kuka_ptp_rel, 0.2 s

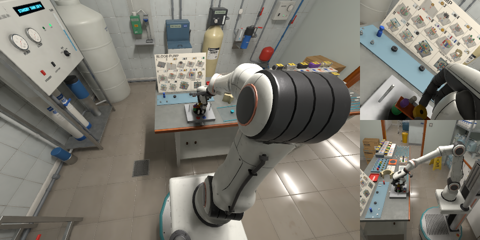R joints 12 5 120 17 24 -41, 613 -67 86, 0 -3 -100, 100 6 0, 11, tips 24 44 154, 25 88 156, 9 64 89, -14 60 79, -31 59 72. Torso joints 460. Base. Camera 17 147 671, 63 -7 -77, -11 -99 0

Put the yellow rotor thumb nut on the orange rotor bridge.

GRIP(13.6)
SET_thumb({thumb_x -2.2, thumb_y -16.3, thumb_z 5.4})
SET_index({index_x -2.1, index_y 13.9, index_z 5.6})
